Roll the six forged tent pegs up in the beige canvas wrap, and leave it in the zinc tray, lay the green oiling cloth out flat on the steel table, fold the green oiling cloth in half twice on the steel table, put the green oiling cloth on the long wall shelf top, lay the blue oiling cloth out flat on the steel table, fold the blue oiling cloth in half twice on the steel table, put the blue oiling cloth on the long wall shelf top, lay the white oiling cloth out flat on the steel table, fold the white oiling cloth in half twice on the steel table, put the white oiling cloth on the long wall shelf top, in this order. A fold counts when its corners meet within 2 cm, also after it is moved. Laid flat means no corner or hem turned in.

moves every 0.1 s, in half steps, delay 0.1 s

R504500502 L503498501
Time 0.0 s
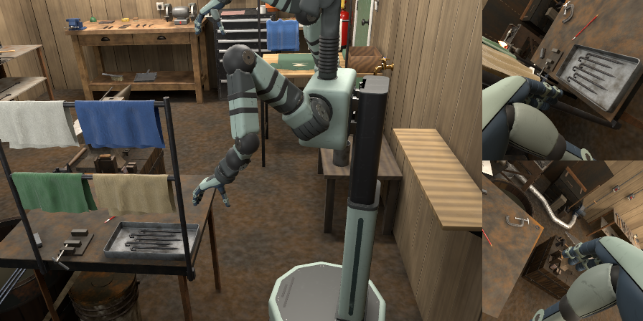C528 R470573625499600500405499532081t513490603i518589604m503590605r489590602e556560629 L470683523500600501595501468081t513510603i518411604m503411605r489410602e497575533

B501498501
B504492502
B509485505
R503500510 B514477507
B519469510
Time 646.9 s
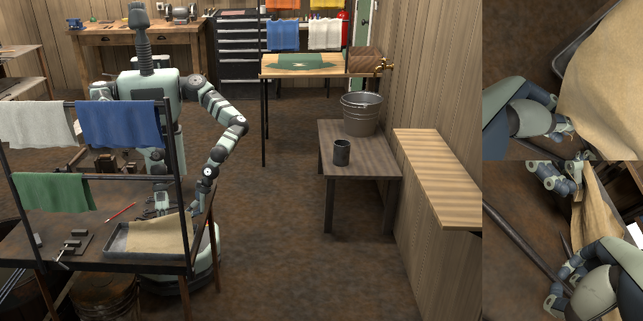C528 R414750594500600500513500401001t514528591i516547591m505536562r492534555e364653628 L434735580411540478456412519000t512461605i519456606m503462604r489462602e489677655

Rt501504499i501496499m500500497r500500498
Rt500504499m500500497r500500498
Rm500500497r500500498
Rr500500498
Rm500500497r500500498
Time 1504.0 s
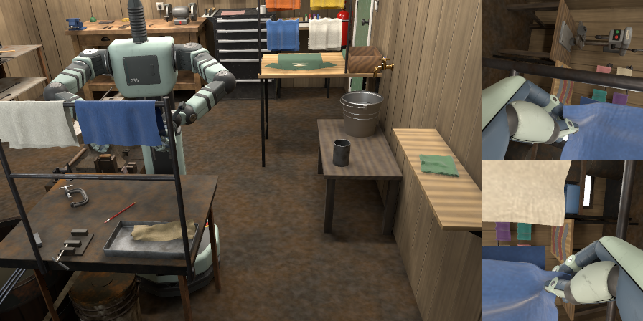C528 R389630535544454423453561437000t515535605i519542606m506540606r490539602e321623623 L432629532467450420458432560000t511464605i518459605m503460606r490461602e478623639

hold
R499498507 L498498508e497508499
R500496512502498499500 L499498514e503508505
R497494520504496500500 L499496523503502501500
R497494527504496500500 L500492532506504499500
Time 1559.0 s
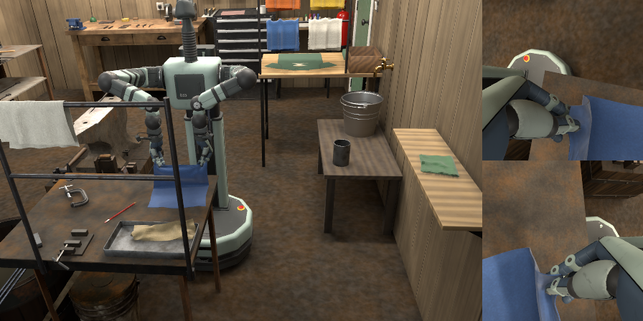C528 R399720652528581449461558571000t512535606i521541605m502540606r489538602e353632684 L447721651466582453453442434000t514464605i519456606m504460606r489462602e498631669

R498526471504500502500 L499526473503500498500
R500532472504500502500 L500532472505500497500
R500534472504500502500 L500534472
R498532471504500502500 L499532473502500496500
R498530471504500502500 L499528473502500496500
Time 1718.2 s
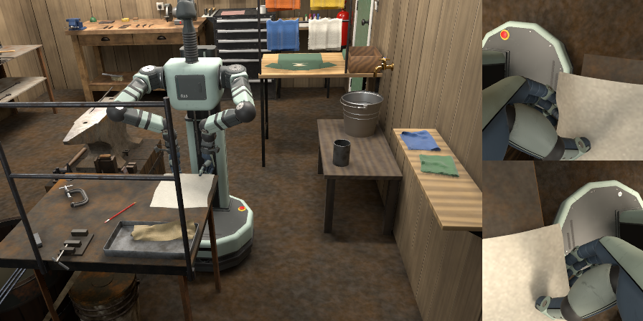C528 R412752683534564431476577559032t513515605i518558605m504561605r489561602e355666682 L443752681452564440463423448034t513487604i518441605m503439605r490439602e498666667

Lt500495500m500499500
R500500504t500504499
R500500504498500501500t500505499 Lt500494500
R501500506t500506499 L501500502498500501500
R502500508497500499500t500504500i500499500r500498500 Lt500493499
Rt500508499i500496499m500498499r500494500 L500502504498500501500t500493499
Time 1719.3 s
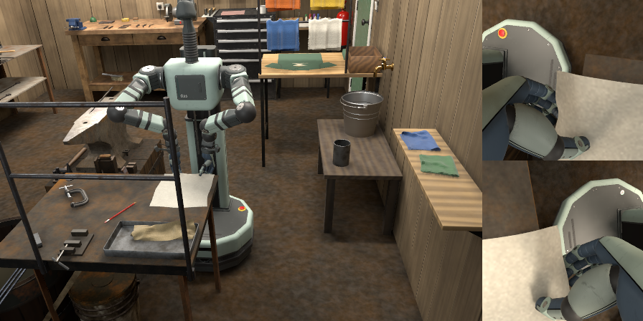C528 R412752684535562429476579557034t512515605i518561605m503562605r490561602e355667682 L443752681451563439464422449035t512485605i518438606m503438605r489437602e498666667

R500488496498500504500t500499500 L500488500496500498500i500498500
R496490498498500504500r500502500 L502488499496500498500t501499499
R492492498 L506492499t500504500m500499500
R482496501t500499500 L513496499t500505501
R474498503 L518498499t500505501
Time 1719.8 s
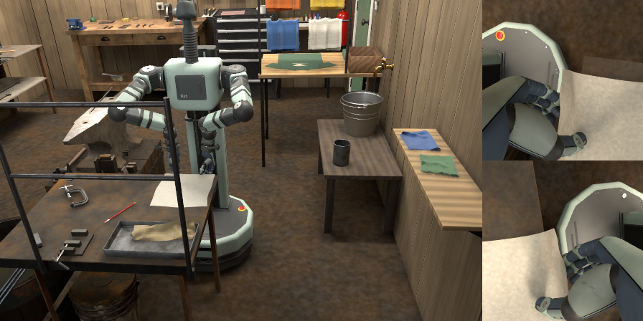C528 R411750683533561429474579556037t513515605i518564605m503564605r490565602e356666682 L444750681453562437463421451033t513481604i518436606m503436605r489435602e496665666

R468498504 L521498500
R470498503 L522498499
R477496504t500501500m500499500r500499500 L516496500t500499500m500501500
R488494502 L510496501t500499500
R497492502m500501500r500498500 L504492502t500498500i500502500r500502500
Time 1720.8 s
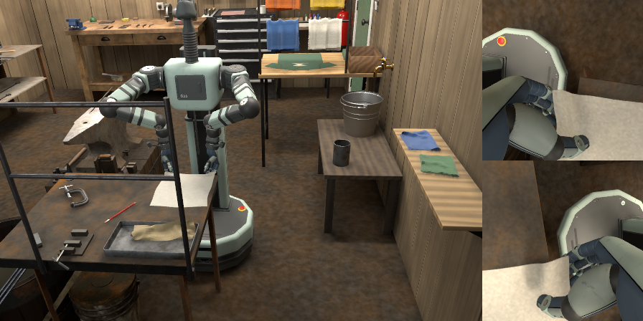C528 R403746684533561428474579556032t513518604i518562605m503563605r490562602e347661685 L449746680453562437463421451031t513482604i518439605m503438605r489440602e502661667

R500496504504500502500t500501500i500496500m500496500r500497500 Lt500493499i500504500m500502500r500504500
R499498503504500502500m500496501 L502498503502500496500t500499500i500501500m500501500r500502500
R499500503504500502500t500502500i500496500m500496500r500496500 L502498503504500495500t500497500i500504500m500504500r500504500
R498500504505500502500t500501500i500498500m500498500 Lt500498500i500504500m500505500
R498500505505500502500t500507499i500497500r500496500 L500500504503500498500t500497500i500506500r500505500
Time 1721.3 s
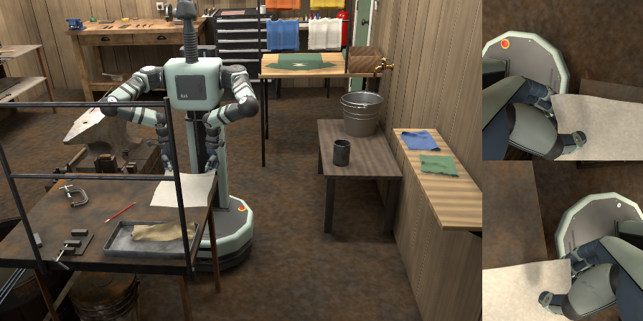C528 R403746684532564430473577558024t513521604i518557605m503558605r490558602e348660684 L450746681454564439461423449027t513479604i517441605m503440605r489442602e501660666

R499500503504500502500t499499500i500500501r500499500 L502502503505500497500t500497500m500505500
R499500503504500502500t499501500i500497500m500496500r500496500 L502500503t500497500i500505500m500505500r500505500
R499500503504500502500t500502501i500495500r500496500 L502500503503500498500t500497500m500505500
R500500504t500503501i500494500m500495500r500495500 Lt500497500i500505500m500505500r500504500
R500500504503500501500t500503500i500495500m500495500r500496500 L502500503502500496500t500497500m500505500
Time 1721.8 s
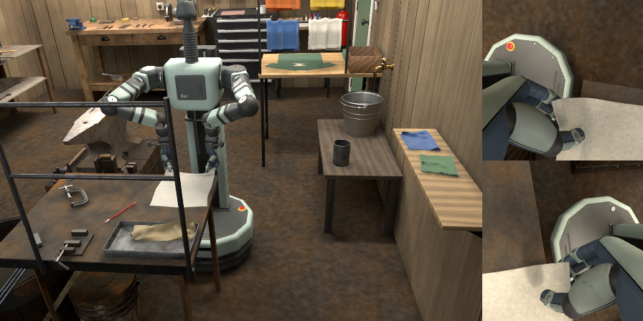C528 R403746685531568433471574561016t513525604i517552605m503554605r490551602e349659684 L450746681455568442459426446013t513475604i517449606m503448605r489449602e501659666

R498502505503500501500t500505500i500494500m500495500r500495500 L502502503t500496500i500505500m500505500r500505500
R499502503503500501500t500505500i500494500m500495500r500495500 L502502503502500499500t500496500i500506500m500505500r500506500
Rt500504500i500494500m500495500r500494500 Lt500496500i500506499m500505500r500506500
R501500502501500502500t500505500i500494499m500495500r500494500 L502500503502500499500t500496500i500507498m500505500r500506499
Rt500505500i500493498m500495500r500494500 Lt500496500i500505498m500505500r500506499
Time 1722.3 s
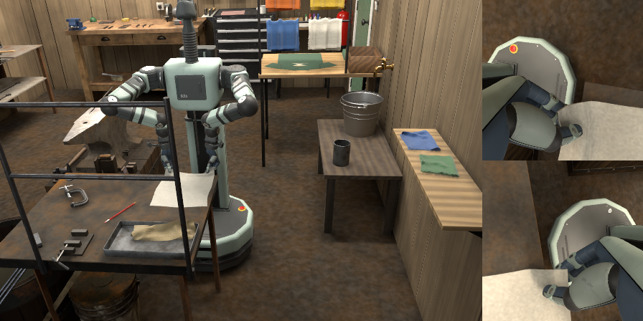C528 R402747686531569435471572563002t513531605i518544606m503546605r489544603e349659684 L451747682456569443458428445000t513470604i518457605m503456605r489457603e500659666

R499498503t500505500m500495500 Lt500495500m500505500
Rt500507500m500494500 Lt500494500i500504499m500504500
Rt500507498i499497499m500498499 Lt500493499
Rt501519493i499490496m500494497 Lt501488496i499505498m500505498
Rt503529486i498483492m501491495 Lt502477491i498512495m501508496
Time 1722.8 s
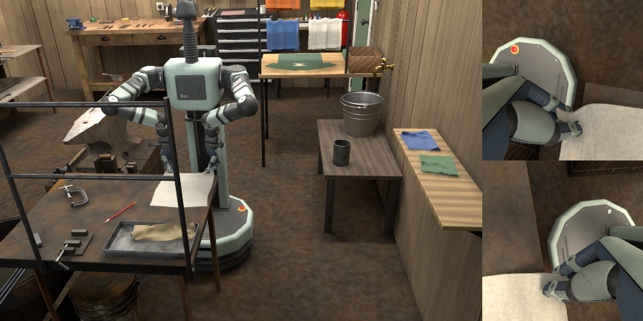C528 R402747686530570435471572563000t513532606i518543606m503542606r489539603e349659683 L451747682457570443458428444000t513468606i518458605m503460607r489462602e500659666

Rt504532484i497481491m501490495 Lt503468484i497518492m502510494
Rt504532484
hold
hold
hold
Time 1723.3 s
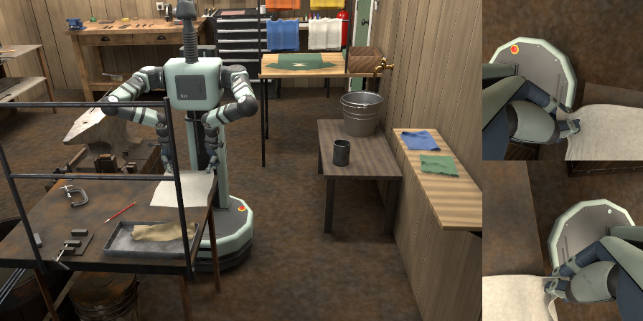C528 R402747686530570435471572563000t513535605i518541605m505540606r489539602e349659683 L451747682457570443458428445000t513465605i518459605m502463605r489462602e500659666

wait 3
R500496500 L500494500
R500490496503500501500 L500490496502500499500
R500482491504500502500 L500482491503500498500
R499474487504500502500 L499474487502500496500e505478497
R499468482505498502500 L498468480504500495500
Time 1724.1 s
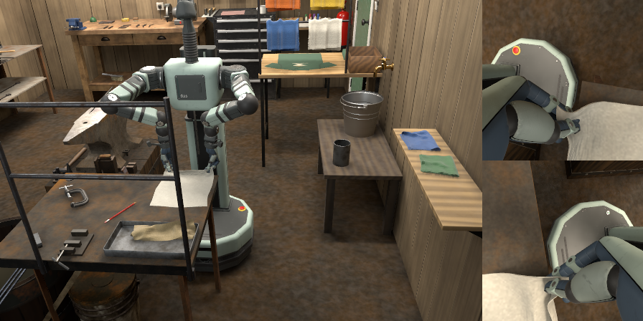C528 R402744684530571436470570564000t513535605i518541605m505540605r489539602e349657683 L450744680457571444457430443000t513465605i518459605m502463605r489462602e500657666

R498464476506498503500 L498466476507500496500
R498464471506500503500e492470502 L496464472505500497500
R498468471 L498466471503500498500
R497470470504500502500 L497468470502500496500
R496470468504500502500 L497470470504500495500
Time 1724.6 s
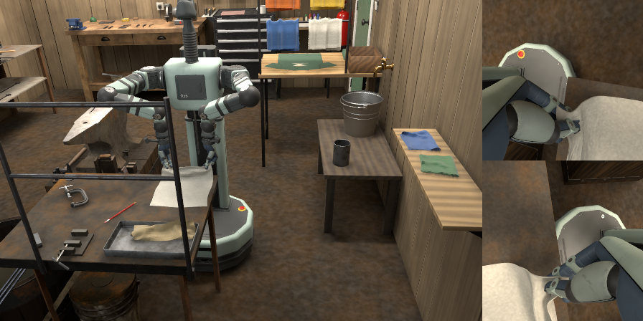C528 R401736677529575440468567568000t513535605i518541605m505540605r489539602e348649683 L450736673459575447455433441000t513465605i518459605m502463605r489462602e502648666

R497470467505500502500 L497470470505500497500
R496470465505500502500 L497470467503500498500
R496470465504500502500 L497470467502500496500
R497468467504500502500 L496468468502500496500
R497466467504500502500 L496466468503500498500
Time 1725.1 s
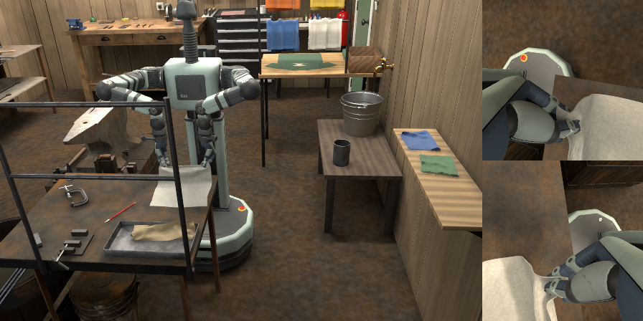C528 R400728668527578443467563570000t513535605i518541605m505540605r489539602e347641684 L449728664462578450452437438000t513465605i518459605m502463605r489462602e503640666

R497466467504500502500 L497466467505498497500
R496470465504500502500 L497470467
R496476465504500502500e515470498 L496476465503500498500e489470504
R496488465504500502500e519476496 L497488467504500495500
R497498467504500502500 L497498467504500495500
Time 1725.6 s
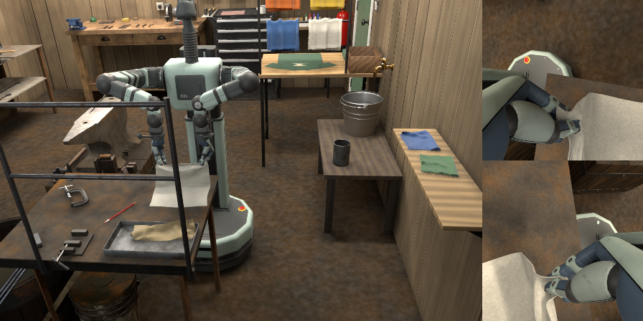C528 R399720657526581447465559573000t513535605i518541605m505539605r489539602e350633684 L448721654464581454451441436000t513465605i518459605m502463605r489462602e501632667

R496512468506500503500 L497512470503500498500
R496524468506500503500 L498524469503500498500
R497532470504500502500 L498532469504500495500
R497536470504500502500 L497536470504500495500
R495534471504500502500 L498534471502500496500
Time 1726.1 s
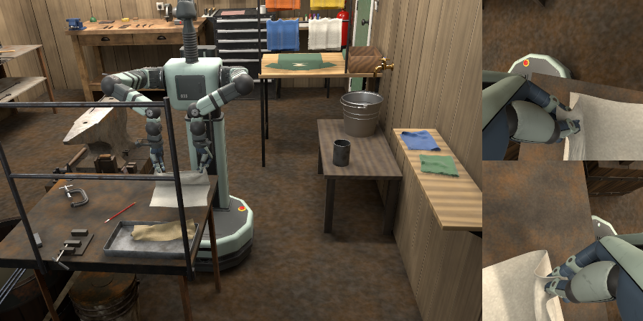C528 R398727648524584451464554576000t513535605i518541605m505539605r489539602e356637681 L446727645467584457449446433000t513465605i518459605m502463605r489462602e495636666

R497532470504500502500 L498532471503500498500
R497530470504500502500 L498530471503500498500
R498528471504500502500 L499528473503500498500
R497524474 L498524476
R498522480501500502500 L498522480501500497500
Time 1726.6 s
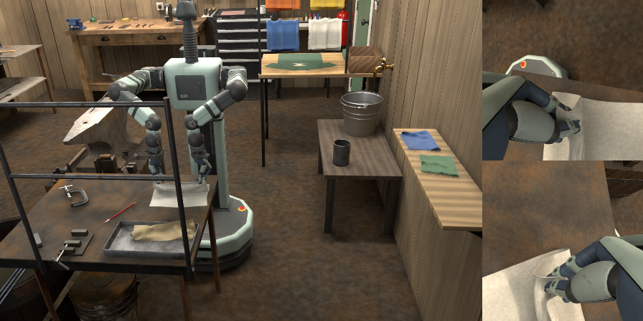C528 R397736640522586454463551578000t513535605i518541605m505539605r489539602e364642678 L446736637468586460448449432000t513465605i518459605m502463605r489462602e488642665

R498514488 L499514487
R498508492 L501508493
L502502499500498500500
R499500503 L501500502
L501498502500500500500
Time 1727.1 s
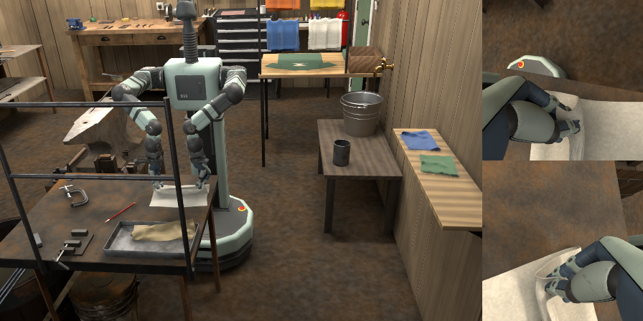C528 R397738638522586455463550578000t513535605i518541605m505539605r489539602e366644677 L445738635470587460448450431000t513465605i518459605m502463605r489462602e485644664

hold
hold
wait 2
R500500500503500501500 L501498502
R499500498 L500500500
R499502494500498500500 L501502497502498499500
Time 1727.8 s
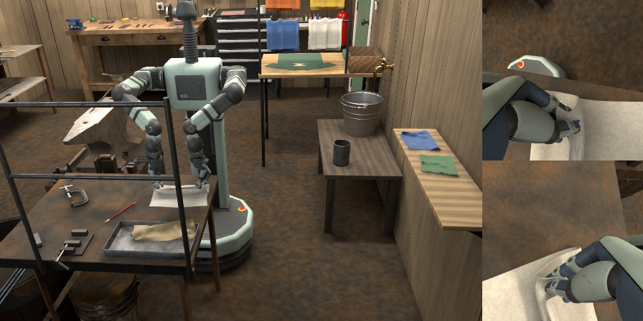C528 R397738638522587455462550578000t513535605i518541605m505539605r489539602e367644677 L445738635469587460447450431000t513465605i518459605m502463605r489462602e485644664

R499504489 L500506496
R497506486501496502500 L500506491500496500500
R498508485 L500508488500496500500
R497508483501496502500 L500508488
R497510483500496500500 L500508491501498497500
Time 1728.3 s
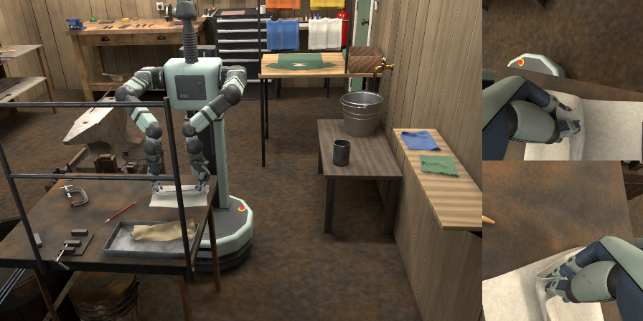C528 R397740634522587457460549578000t513535605i518541605m505539605r489539602e371646676 L445740632471587460449451430000t513465605i518459605m502463605r489462602e482646664

R497510483503496501500 L500508491
R498510485 L500508488502498499500
R498508488 L501508490
R499506489 L502508492502500499500
R499504494501500502500 L500506496
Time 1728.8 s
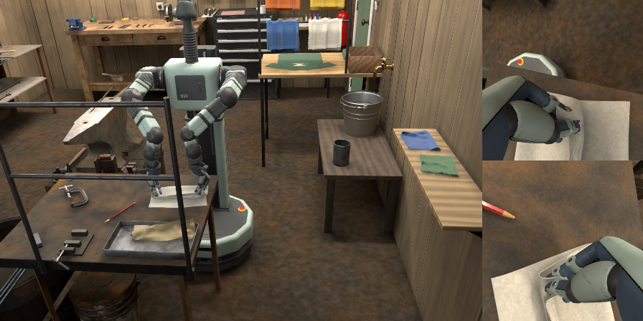C528 R396743629523588459458547577000t513535605i518541605m505539605r489539602e377650676 L445743629472588461449452428000t513465605i518459605m502463605r489462602e478649665

R499502498 L501502497
hold
R499498503
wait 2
R499498503
R498498501
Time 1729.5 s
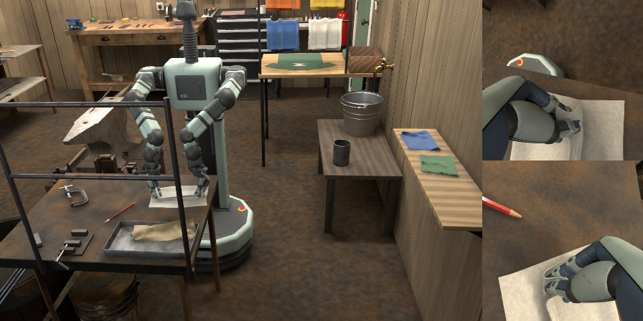C528 R396744628522588459458547578000t513535605i518541605m505539605r489539602e379651675 L445744628472588462449453428000t513465605i518459605m502463605r489462602e477649665

R499498498 L503498501
R498498497 L502498499
R498498497 L501498497
R498498497t504530484
R498498497t503523489i498488494m499496497r500502500 L500498500t503478490i498511495m501503497r500498501
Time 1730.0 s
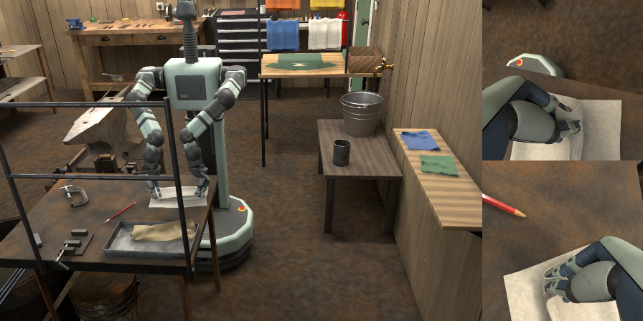C528 R396743626522588459458547578000t513535605i518541605m505539605r489539602e381652675 L445744627472588462449453428000t513465605i518459605m502463605r489462602e476650665

Rt501511496i499495498m499499499 L500498500t501488496i499505498m501500499r500497500
R500498500t500499499i499504500m499506500r500507500 L500498500t500501499i499496500m501493500r500493500
Rt500500499i499501500m499504501r500504500 L500496500t500498499i499499500m500496500r500497500
R501496502t500497499i499504499m499508500r500506500 L497496499t500501499i499498499m501493500r500496500
R503496501t501499499i500502499m499504500r500502500 L497496499t500501500i499499499
